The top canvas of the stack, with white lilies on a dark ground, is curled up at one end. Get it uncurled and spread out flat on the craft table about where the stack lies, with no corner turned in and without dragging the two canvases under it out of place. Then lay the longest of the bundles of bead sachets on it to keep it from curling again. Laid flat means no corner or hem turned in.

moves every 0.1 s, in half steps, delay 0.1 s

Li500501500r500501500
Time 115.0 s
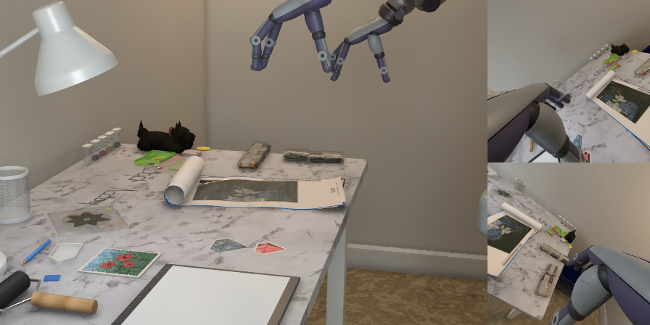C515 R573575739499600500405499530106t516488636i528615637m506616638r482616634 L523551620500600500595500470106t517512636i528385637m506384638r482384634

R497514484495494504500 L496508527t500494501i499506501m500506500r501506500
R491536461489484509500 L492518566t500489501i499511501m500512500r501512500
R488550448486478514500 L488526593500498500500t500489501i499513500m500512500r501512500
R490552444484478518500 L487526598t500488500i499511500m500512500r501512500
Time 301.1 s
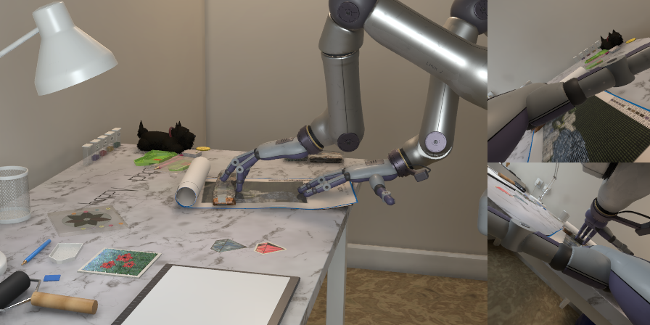C515 R557641671463593503407463506106t634501535i532651615m506662619r479652615 L510630675474596511594528482106t635496536i528392638m506356630r484398634

L490504500
L488502502
L487502500
L482502500
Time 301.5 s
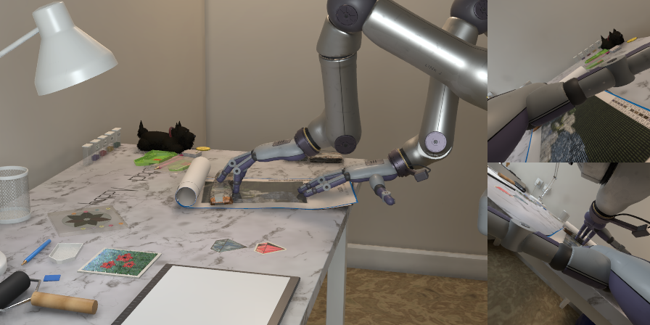C515 R557641671463593503407463506106t634501535i532651615m506662619r479652615 L508631676473596511594529482106t635496536i528392638m505355630r484398634

L477502501
L477502501
L477502501
L477502501
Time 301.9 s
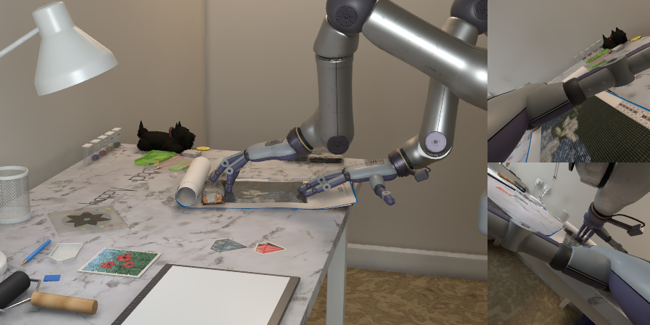C515 R557641671463593503407463506106t634501535i532651615m506662619r479652615 L504631676473596510594528482106t635496536i528392638m506355630r484398634

L476502502
L476502502
L476502499
L476502499
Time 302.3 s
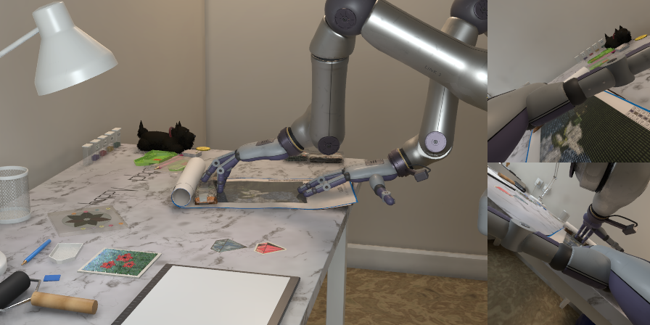C515 R557641671463593503407463506106t634501535i532651615m506662619r479652615 L499631676473596510594528482106t635496536i528392638m506356630r484398634

L476502502
L476502502
L477502501
L486502501
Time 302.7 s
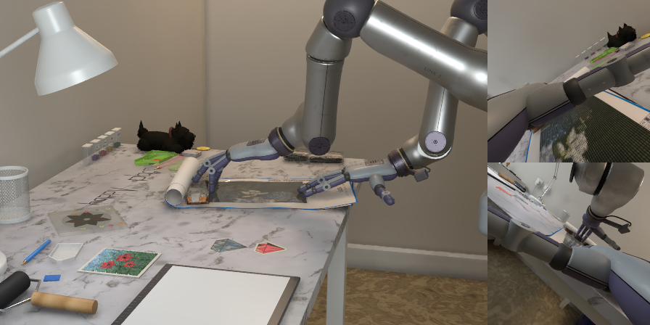C515 R557641671463593503407463506106t634501535i532651615m505662619r479652615 L494631676473596510594528482106t635496536i528393639m505356630r484399634

R503508500
hold
hold
hold
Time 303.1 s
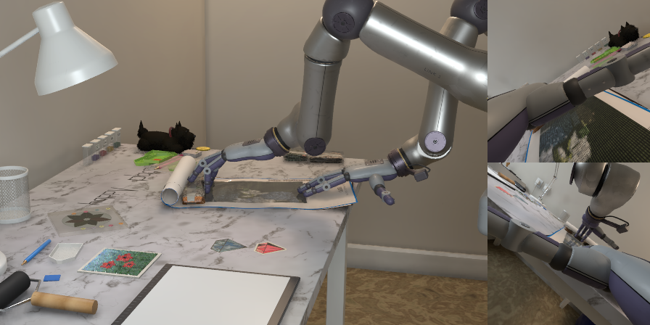C515 R557641671463593503407463506106t634501535i532651615m505662619r479652615 L493631676473596511594528482106t635497536i528393639m506355630r484399634

hold
hold
hold
hold
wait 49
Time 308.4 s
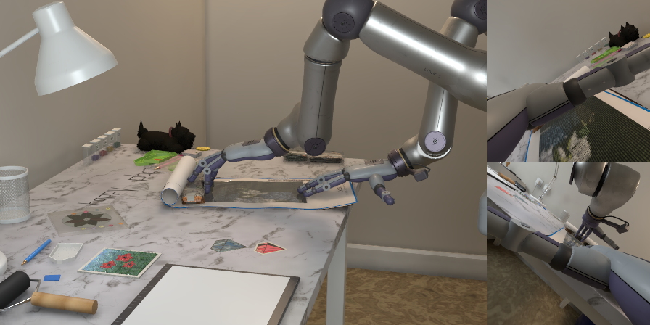C515 R557641671463593503407463506106t634501535i532651615m506662619r479652615 L493631676473596511594528482106t635497536i528393639m505355630r484399634

hold
hold
hold
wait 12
L487500500
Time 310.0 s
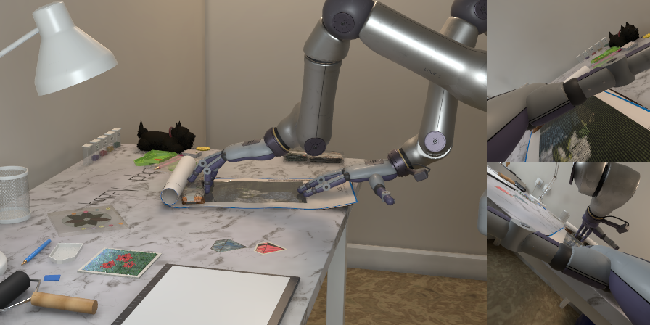C515 R557641671463593503407463506106t634501535i532651615m506662619r479652615 L493631676473596511594528482106t635497536i528393639m506355630r484399634

L477500501
L473502502
L473502502
L473502502
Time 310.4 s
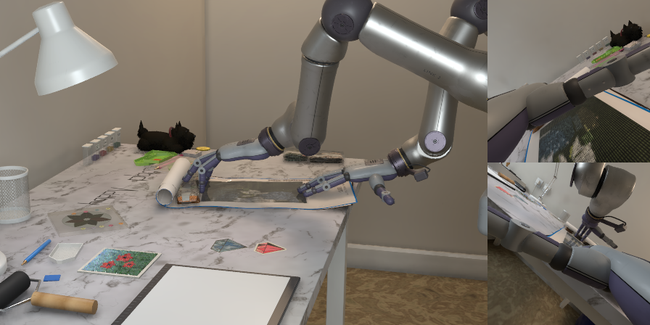C515 R557641671463593503407463506106t634501535i532651615m505662619r479652615 L488631676473596511594528482106t635497536i528393639m505356630r484399634

L473502502
L474502500
L474500500
L473500502
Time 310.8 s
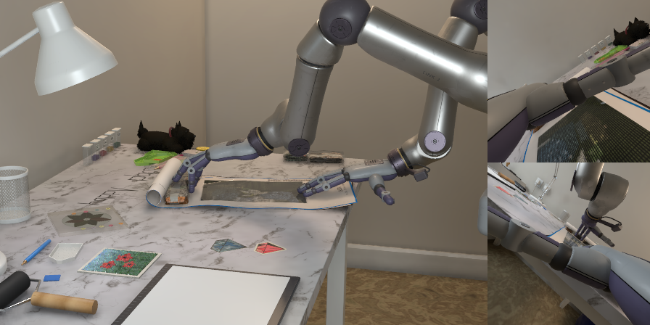C515 R557641671463593503407463506106t634501535i532651615m505662619r479652615 L483631676473596510594528482106t635497536i528393639m505356630r484399634

L473502502
L474502500
L473500502
L473502502
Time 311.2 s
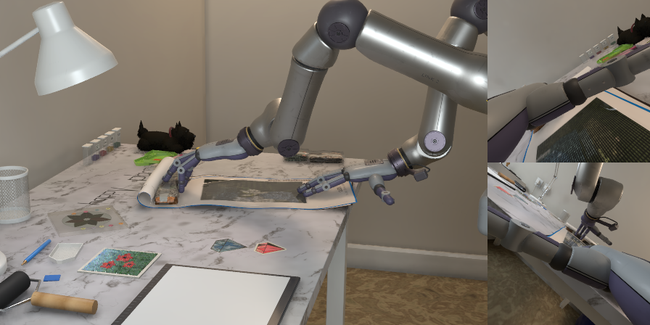C515 R557641671463593503407463506106t634501535i532651615m505662619r479652615 L477631677473596511594528482106t635497536i528393639m505356630r484399634

L474502500
L474502500
L472500500
L473502502
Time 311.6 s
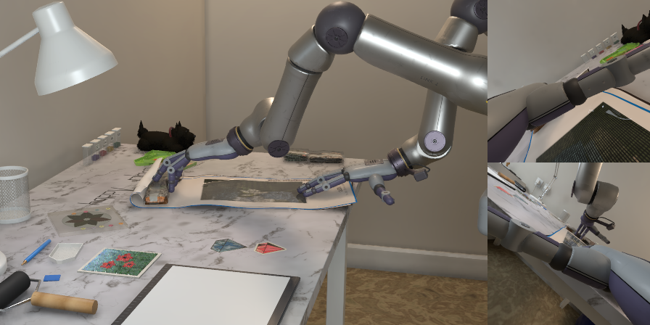C515 R557641671463593503407463506106t634501535i532651615m505662619r479652615 L472631677473596511594528482106t635497536i528393639m506356630r484399634

L474502500
hold
L494500499
hold
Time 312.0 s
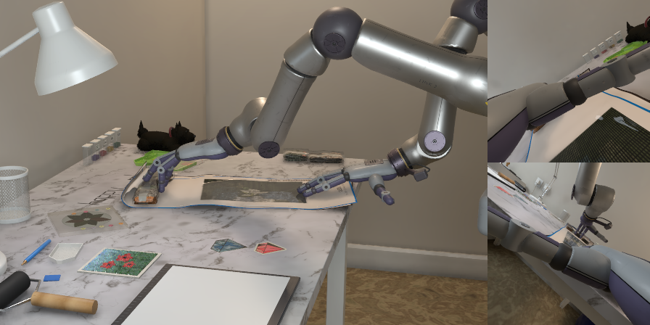C515 R557641671463593503407463506106t634501535i532651615m506662619r479652615 L468631677473596511594528482106t635497536i528393639m505356630r484399634

hold
hold
hold
hold
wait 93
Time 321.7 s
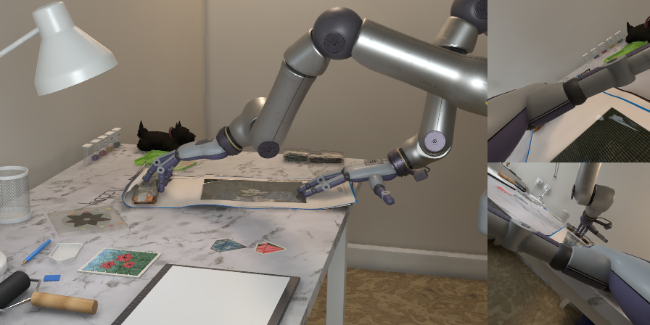C515 R557641671463593503407463506106t634501535i532651615m505662619r479652615 L468630677473596511594528482106t635498536i528393639m505356630r484399634

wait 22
L501502502501500502500
L504504502501500504500
L506506501501500504500
L506504501501500504500
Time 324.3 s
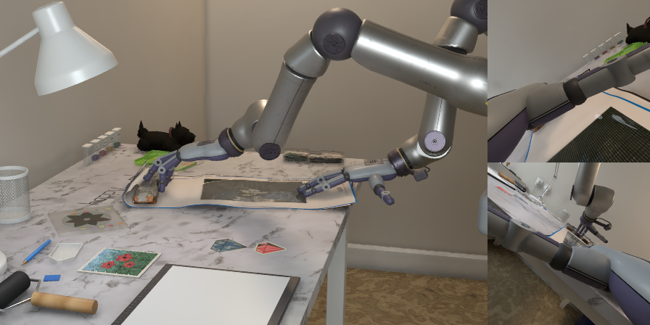C515 R557641671463593503407463506106t634501535i532651615m506662619r479652615 L468631677470595511593531482106t635498536i528393639m506356630r484399634

L504504499502500506500
L506504501
L503504500501500502500
hold
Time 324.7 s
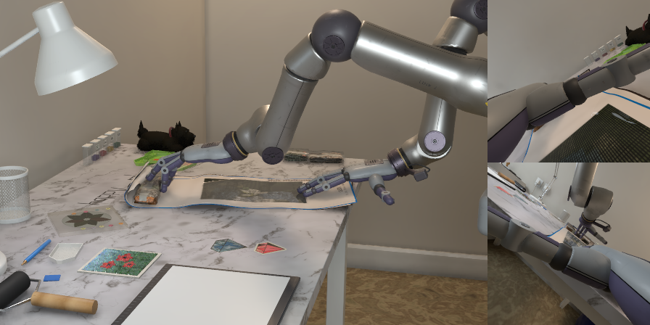C515 R557641671463593503407463506106t634501535i532651615m506662619r479652615 L469631677467594512592535483106t635498536i528393638m505356630r484398634

L500502500
hold
hold
hold
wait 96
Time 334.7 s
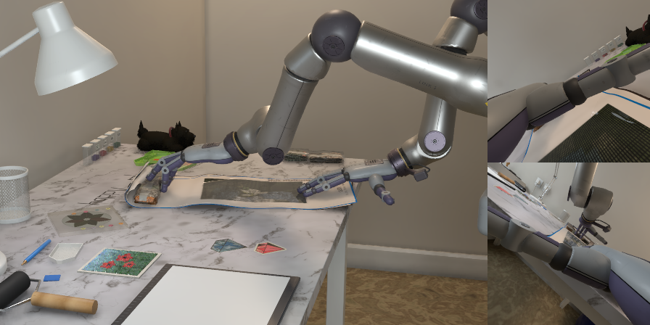C515 R557641671463593503407463506106t634501535i532651615m505662619r479652615 L469631677467594512592535483106t635498535i528392638m506356630r484398634

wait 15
L496502501
L490502500
L490500500499500498500
L490500500
L488500502499498498500
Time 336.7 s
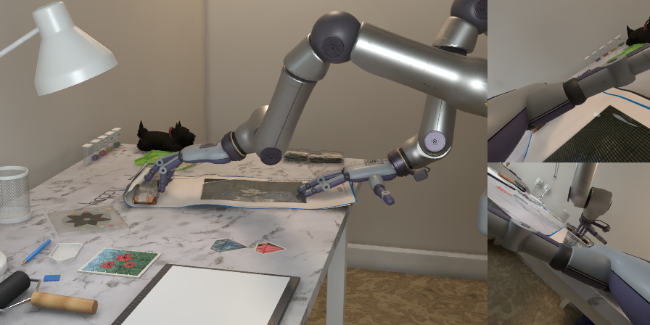C515 R557641671463593503407463506106t634501535i532651615m505662619r479652615 L468631677467594512592535483106t635498535i528392638m505356631r484398634

L488502502500498497500
L488502502
L487502500
L488500502
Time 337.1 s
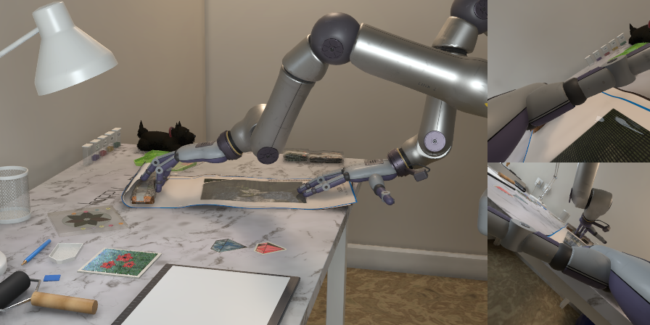C515 R557641671463593503407463506106t634501535i532651615m506662619r479652615 L465631677468594512593534484106t635498535i528392638m505356631r484398634

L490500500499498498500
L493502501
L497502500500500497500
hold
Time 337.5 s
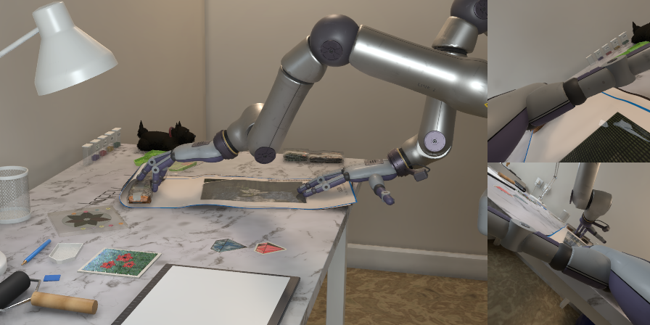C515 R557641671463593503407463506106t634501535i532651615m506662619r479652615 L464631678468594511593534484106t635498535i528392638m505356631r484398634

hold
hold
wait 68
L493502501
L488502502
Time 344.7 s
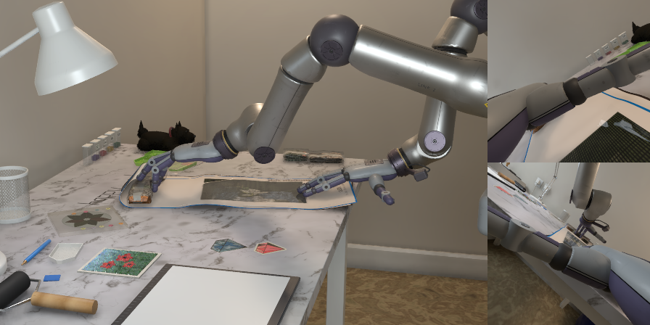C515 R557641671463593503407463506106t634501535i532651615m506662619r479652615 L463631678468594511593533484106t634498535i528392638m506356630r484398634

L487502500
L487502500
L487502500
L487502500
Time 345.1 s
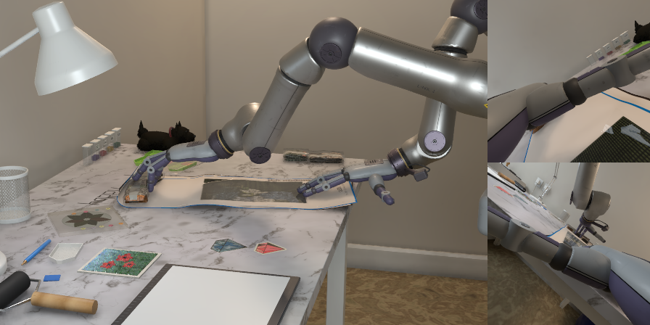C515 R557641671463593503407463506106t634501535i532651615m506662619r479652615 L461631678468594511593533484106t634498535i528393638m505356630r484399634

L487502500
L487502500
L486502499
L486502499
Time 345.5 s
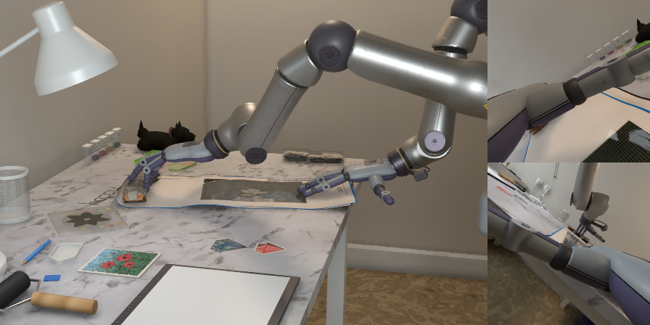C515 R557641671463593503407463506106t634501535i532651615m505662619r479652615 L458631678468594511593533484106t634498535i528393639m506356631r484399634

hold
L497502500
hold
hold
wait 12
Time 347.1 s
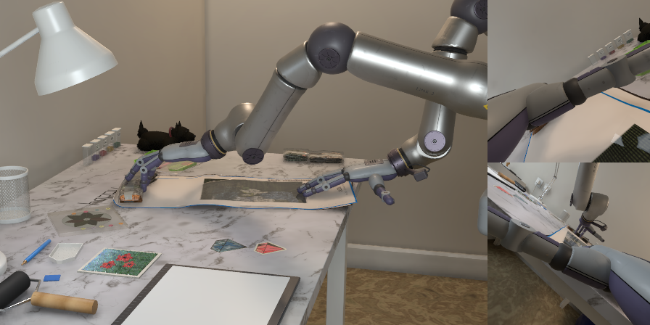C515 R557641671463593503407463506106t634501535i532651615m506662619r479652615 L458631678468594511593533484106t634498535i528393639m506356630r484399634

hold
hold
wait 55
L494502499500498500500
L490502500
